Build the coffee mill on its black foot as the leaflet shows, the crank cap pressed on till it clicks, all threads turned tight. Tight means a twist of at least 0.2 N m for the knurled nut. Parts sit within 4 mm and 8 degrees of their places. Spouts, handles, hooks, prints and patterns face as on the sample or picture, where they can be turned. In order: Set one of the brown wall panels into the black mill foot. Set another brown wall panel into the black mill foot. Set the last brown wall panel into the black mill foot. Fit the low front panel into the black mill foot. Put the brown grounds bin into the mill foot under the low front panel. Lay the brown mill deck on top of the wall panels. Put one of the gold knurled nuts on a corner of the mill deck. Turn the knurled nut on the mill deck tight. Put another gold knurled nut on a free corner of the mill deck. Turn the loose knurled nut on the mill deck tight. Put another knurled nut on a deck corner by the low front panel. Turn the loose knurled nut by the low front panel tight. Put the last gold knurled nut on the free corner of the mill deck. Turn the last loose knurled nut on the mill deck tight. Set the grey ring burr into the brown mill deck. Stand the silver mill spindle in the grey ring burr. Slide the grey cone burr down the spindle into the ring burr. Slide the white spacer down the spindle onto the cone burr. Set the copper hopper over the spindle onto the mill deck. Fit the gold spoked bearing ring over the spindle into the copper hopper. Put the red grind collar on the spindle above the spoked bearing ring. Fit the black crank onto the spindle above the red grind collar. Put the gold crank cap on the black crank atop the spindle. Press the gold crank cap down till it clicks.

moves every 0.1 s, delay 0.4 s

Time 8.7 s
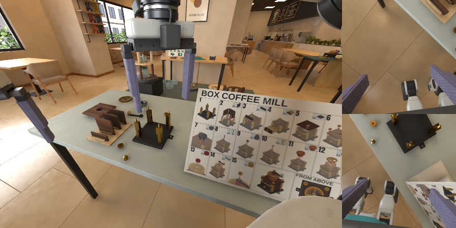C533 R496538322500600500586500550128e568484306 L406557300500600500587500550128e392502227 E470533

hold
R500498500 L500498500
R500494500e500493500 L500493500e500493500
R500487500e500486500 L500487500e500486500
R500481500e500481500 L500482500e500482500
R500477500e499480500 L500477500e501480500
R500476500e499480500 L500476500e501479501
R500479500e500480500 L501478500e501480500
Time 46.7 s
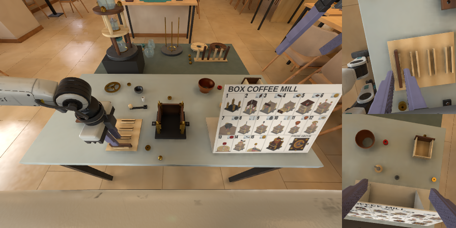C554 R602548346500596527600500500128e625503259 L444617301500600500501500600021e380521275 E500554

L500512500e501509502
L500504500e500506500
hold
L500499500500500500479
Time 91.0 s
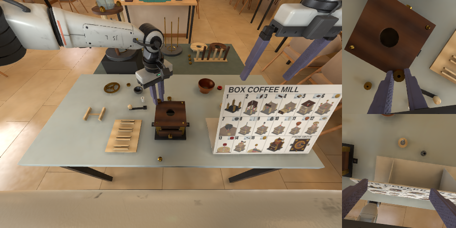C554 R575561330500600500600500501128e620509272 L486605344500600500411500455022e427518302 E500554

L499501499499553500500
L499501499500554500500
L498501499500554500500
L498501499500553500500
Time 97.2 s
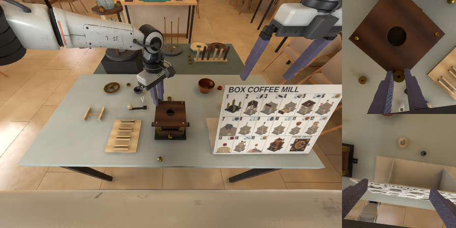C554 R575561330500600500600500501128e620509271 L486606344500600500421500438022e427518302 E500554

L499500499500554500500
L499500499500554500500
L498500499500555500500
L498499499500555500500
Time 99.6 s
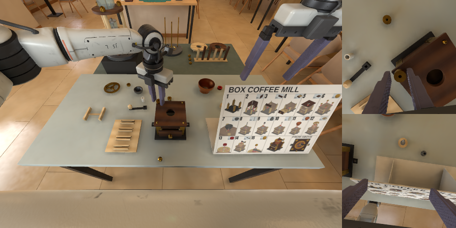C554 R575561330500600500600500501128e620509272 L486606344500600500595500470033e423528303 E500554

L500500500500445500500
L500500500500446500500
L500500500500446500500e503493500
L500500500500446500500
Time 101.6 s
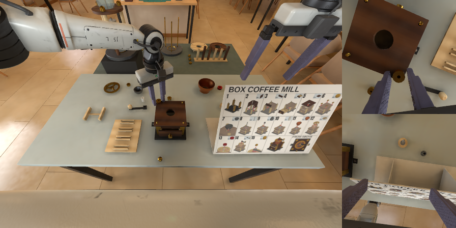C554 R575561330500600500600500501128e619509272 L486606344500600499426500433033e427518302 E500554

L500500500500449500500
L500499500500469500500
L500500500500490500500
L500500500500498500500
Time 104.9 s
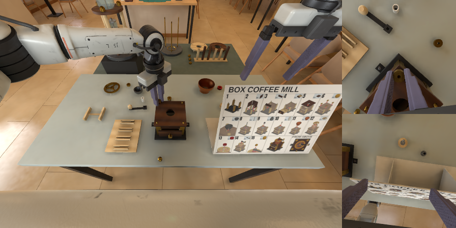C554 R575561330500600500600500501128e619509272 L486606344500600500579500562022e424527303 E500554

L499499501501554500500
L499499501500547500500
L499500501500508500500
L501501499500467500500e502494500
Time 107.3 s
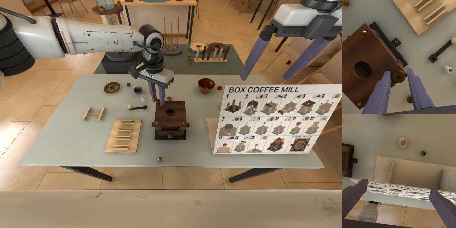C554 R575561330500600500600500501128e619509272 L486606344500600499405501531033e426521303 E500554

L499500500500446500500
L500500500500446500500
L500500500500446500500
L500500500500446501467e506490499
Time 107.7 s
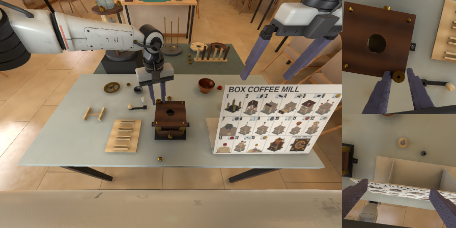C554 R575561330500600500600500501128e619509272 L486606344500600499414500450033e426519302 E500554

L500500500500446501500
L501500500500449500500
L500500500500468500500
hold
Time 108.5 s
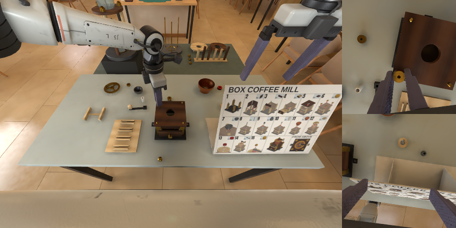C554 R575562330500600500600500501128e620509272 L486607344500600500537500407022e429514302 E500554

L500500500500523500500
L500500500500546500500
L500500500500554500500
L500500500500554500500
L500500500500554500500
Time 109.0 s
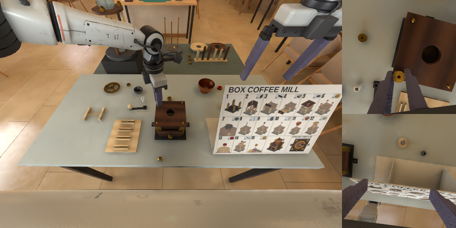C554 R575562330500600500600500501128e619509272 L486607344500600500524500403022e428514302 E500554

L500500500500555500500
L499500500500555500500
L499500499499554500500
L499500499500554500500e498503500
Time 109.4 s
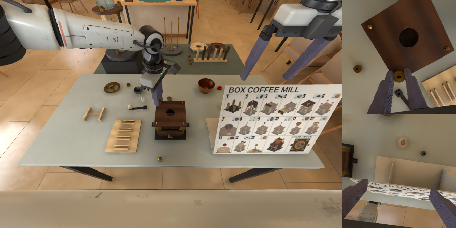C554 R575562330500600500600500501128e620509272 L486607344500600500444500417022e427518302 E500554

L499500499500554500500
L499500499500554500500
L499500499500554500500
L499500499500555500500
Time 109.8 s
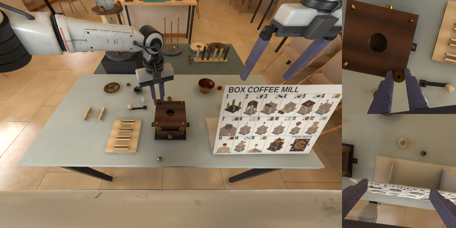C554 R575562330500600500600500501128e619509271 L486607344500600500401500486022e426521303 E500554

L499499499500555500500
L498499500500554500500
L498499500500554500500
L498499500500554500500e499501500
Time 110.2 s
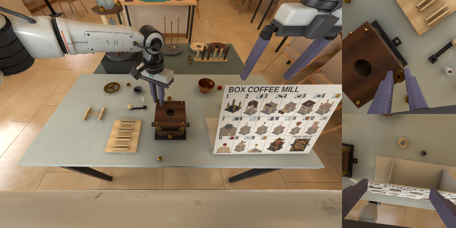C554 R575561330500600500600500501128e619509271 L486606344500600500423500564022e425523303 E500554

L498499500500554500500
L498499500500555500500
L498499500500555500500
L498499500500554500500
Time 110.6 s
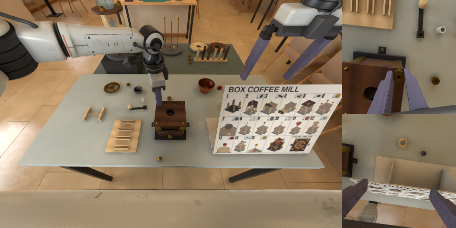C554 R575561330500600500600500501128e619509271 L486606344500600500496500600022e424525303 E500554

L498499500500554500500
L498499501500554500500
L499499501500554500500e500500500
L499499501500554500500
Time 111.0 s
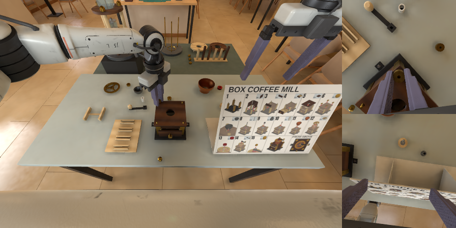C554 R575561330500600500600500501128e619509271 L486607344500600500572500570022e424527303 E500554

L499499501500554500511
L499499501500554500500
L499499501500547500500
L499499500500508500500
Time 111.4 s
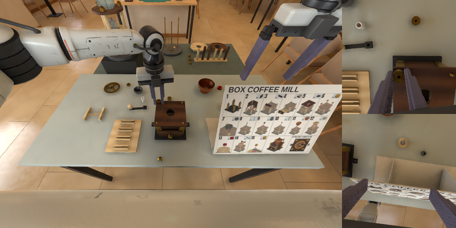C554 R575562330500600500600500501128e619509272 L486607344500600500600500494022e424528303 E500554

L500501499500467500500
L501501500500449500500e502495500
L501500500500446500500
L500500500500446500500
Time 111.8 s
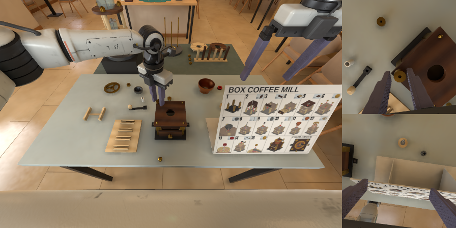C554 R575562330500600500600500501128e620509272 L486607344500600500583500444033e423529303 E500554

L500500500500446500500
L500500500500446500500
L500500500500446500500
L500500500500446500500
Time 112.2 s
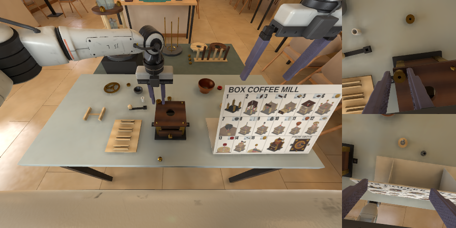C554 R575561330500600500600500501128e619509272 L486607344500600500598500521033e424527303 E500554

L500500500500446500500e502494500
L500500500500446500500
L500499500500446500500
L500500500500446500500
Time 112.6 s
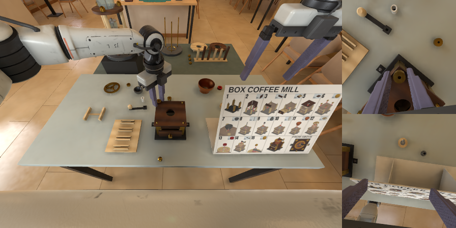C554 R575561330500600500600500501128e620509272 L486607344500600500550501586033e424527303 E500554

L500500500500446500500
L500500499500446500500
L500500499500446501500
L500500500500446501500e504493500
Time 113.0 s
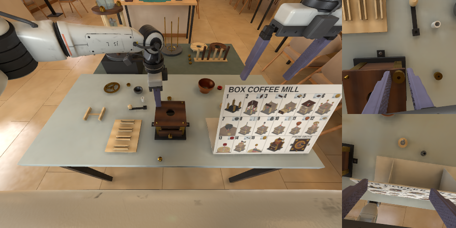C554 R575561330500600500600500501128e619509272 L486606344500600499470501595033e425524303 E500554

L501500501500446500500
L500500500500446500500
L500500500500446500500
L500500500500446500500
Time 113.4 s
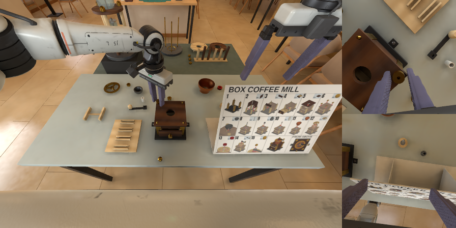C554 R575561330500600500600500501128e619509272 L486607344500600499409500542033e426522303 E500554

L500500500500446500467
L500500500500446501500
L500500500500454501500e504492499
L500499500500491500500
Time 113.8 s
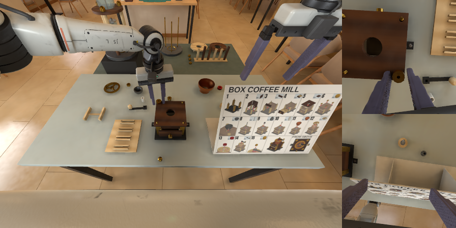C554 R575561330500600500600500501128e620509272 L486607344501600499408500461033e426520303 E500554

L499499500500531500500
L500499500500549500500
L499499500500552500500
L499499499500552500500
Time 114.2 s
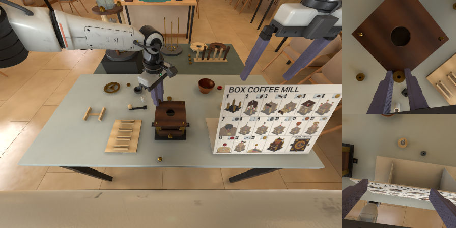C554 R575561330500600500600500501128e619509272 L486607344500600500440500420023e427518302 E500554

L499499499500552500500
L499499499500552500500
L499499499500552500500
L499499499499552500500e499503500
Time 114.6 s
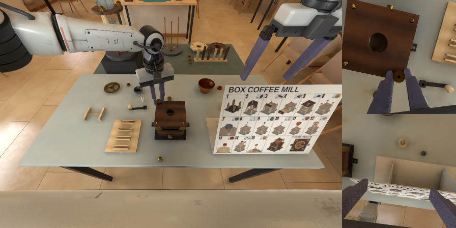C554 R575561330500600500600500501128e619509271 L486607344500600500401500484023e426521303 E500554

L499499500499552500500
L499499500500552500500
L499499500500552500500
L499499500500552500500
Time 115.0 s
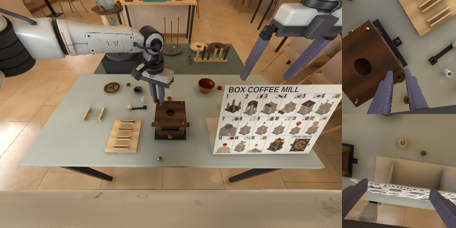C554 R575561330500600500600500501128e619509271 L486607344500600500420500560023e425523303 E500554

L499499500500552500500
L499499500500551500500e500499500
L499499500500551500500
L499499500500552500500
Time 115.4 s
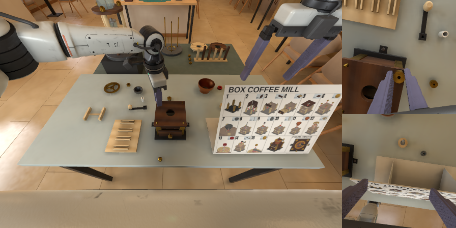C554 R575561330500600500600500501128e619509271 L486607344500600500487500599022e425525303 E500554

L499499500500553500500
L499499500500553500500
L500499499500549500500
L500500498500531500500
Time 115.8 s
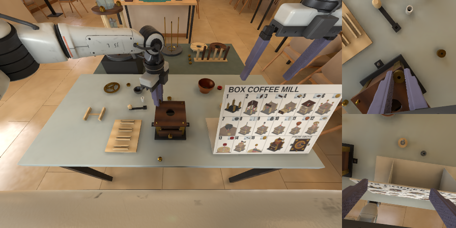C554 R575561330500600500600500501128e619509271 L486607344500600500561500579023e424526303 E500554

hold
L499500499
L499500499499500501500
hold
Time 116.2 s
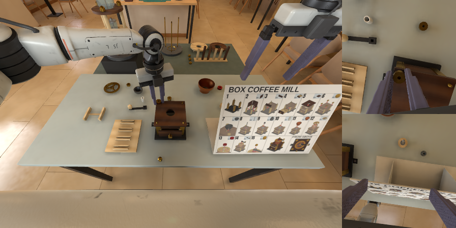C554 R575561330500600500600500501128e619509271 L486607344500600501597500525024e423528303 E500554

hold
L499500499500513500500
L499500499500524500500
L499500499500518500500
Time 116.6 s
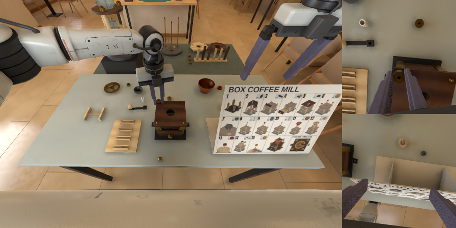C554 R575561330500600500600500501128e619509271 L486606344500600501597500523023e424528303 E500554

hold
L499500499499502501500
hold
hold
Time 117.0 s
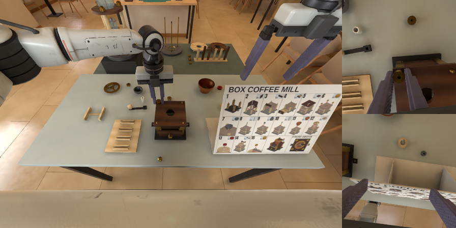C554 R575561330500600500600500501128e619509271 L486606344501600501600499501023e423528303 E500554

L499500500500501501515
hold
hold
L499500500500500500500
hold
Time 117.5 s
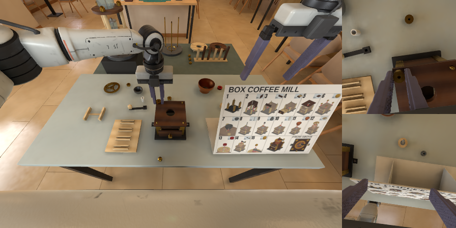C554 R575561330500600500600500501128e619509272 L486606344500600500600500499023e424528303 E500554

hold
L500499499
L500490499
L497480499
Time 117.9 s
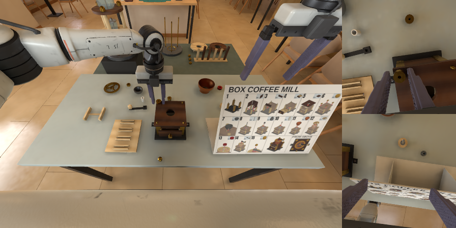C554 R575561330500600500600500501128e620509272 L486606344500600500600500499038e423528303 E500554

L485476496
L472478491
L463485488e463489486
L458493486e461492483
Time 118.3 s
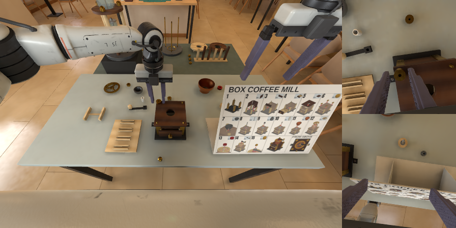C554 R575561330500600500600500501128e619509272 L485602344500600500600500499038e423526303 E500554

L456496486
L455496486
L455496486
L457496486
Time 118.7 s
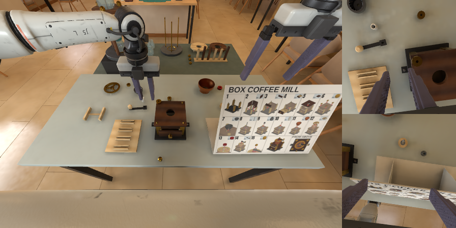C554 R575561330500600500600500501128e620509272 L470595339500600501600500499038e407521297 E500554

L462496488
L470497490
L483498494
hold
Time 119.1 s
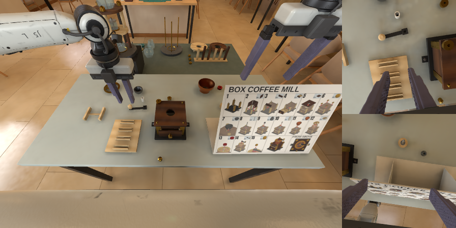C554 R575561330500600500600500501128e620509272 L450593333500600500600500499038e391521286 E500554

hold
hold
hold
hold
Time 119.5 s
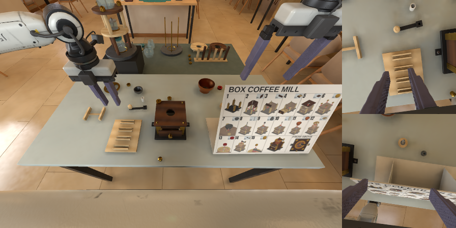C554 R575561330500600500600500501128e620509272 L441592330500600500600500499038e385522281 E500554

B505500500
B516500500
B531500500
L500502503 B544500500
B552500501
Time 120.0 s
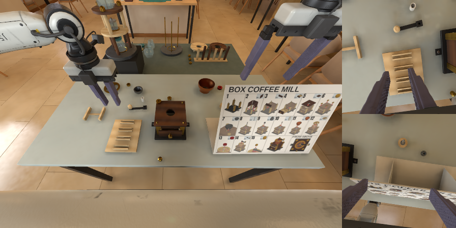C554 R575561330500600500600500501128e619509272 L442592330500600500600500499038e385522282 E500554

B552500501
B546500500
B534500500
B518500500
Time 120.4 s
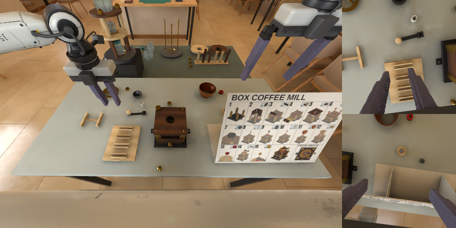C554 R575561330500600500600500501128e619509275 L442592330500600500600500499038e385522284 E500554

hold
hold
hold
hold
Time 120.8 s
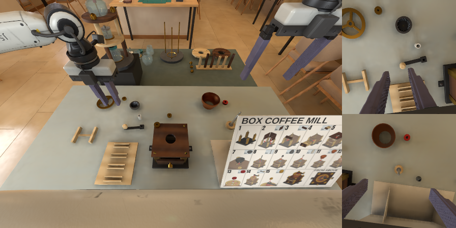C555 R575561330500600500600500501128e619508271 L442593330500600500600500499038e385522281 E500554

hold
hold
hold
R488510502500499500460
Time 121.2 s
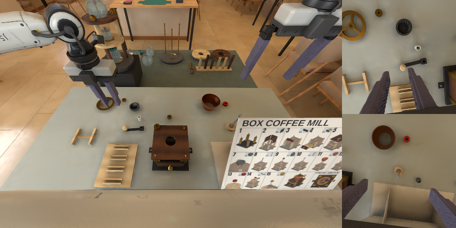C554 R575561330500600500600500501128e619509272 L442592330500600500600500499038e385522281 E500554

R474521504500498500460
R465527505500497500460
R461530505500496500500
R459532505500496500460
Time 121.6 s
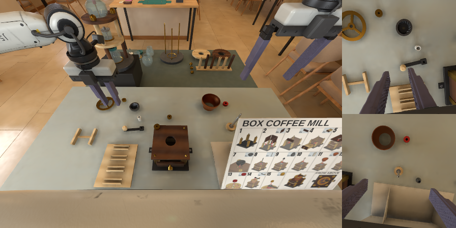C554 R574562330500600500600500501128e619509273 L442592330500600500600500499038e385522281 E500554

R459532506500496501460e477505523
R459532506501496501466e476506522
R459531505501496501500e474508522
R459532505500496500500
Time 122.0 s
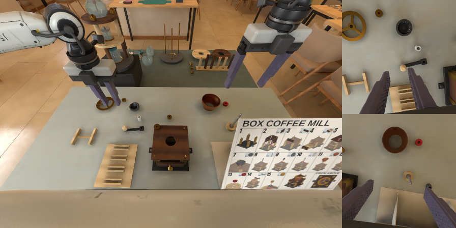C554 R558574332501600500600499506084e611511282 L442592330500600500600500499038e385522281 E500554

R459532506500496500500
R459532506501497501500
R460531506501497501500
R460531506501496501500
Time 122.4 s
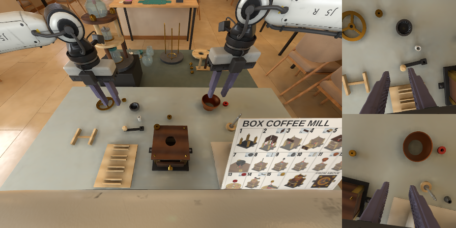C554 R540589335500600500599500512042e598515293 L442592330500600500600500499038e385522281 E500554

R459532506501496501500
R459532506500496500500
R461531505500496500500
R465527505501497501500
